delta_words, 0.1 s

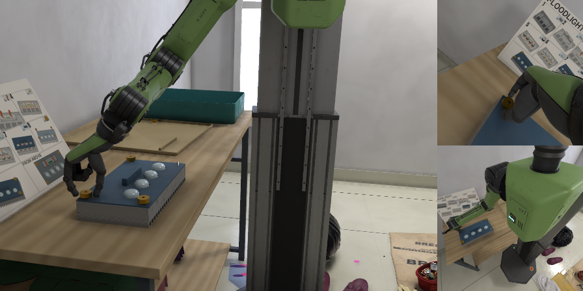R -292 395 955, 1 100 -1, -100 1 4, 19, tips 15 23 124, 15 70 125, 6 44 74, -10 40 66. Base. Camera 461, 0 28 96, 100 -2 0

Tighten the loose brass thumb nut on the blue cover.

R up 11 tipaway 1 cw 1 close 1t499501500i501500500m500500500r500500500 B500500500
